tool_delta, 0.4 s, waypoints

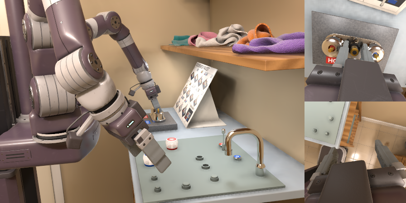R -21 237 579, 47 83 29, 53 -1 -85, 94. L 9 350 1430, 33 94 4, 13 0 -99, 33. Base. Camera 423, -1 21 98, 100 6 0

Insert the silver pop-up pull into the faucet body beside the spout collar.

R499500500 L531535454502503502500 B500500500
